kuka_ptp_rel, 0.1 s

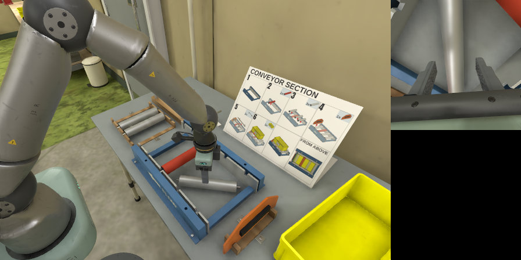R joints 10 34 -4 112 4 34 28, 503 -109 80, 0 0 -100, 71 70 0, 59. Torso joints 537. Base. Camera 227 -476 657, 42 63 -65, 80 -60 -6

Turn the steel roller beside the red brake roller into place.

PTP_REL {A1 0.17, A2 0.61, A3 0.05, A4 -0.08, A5 0.15, A6 -0.49, A7 -0.05}
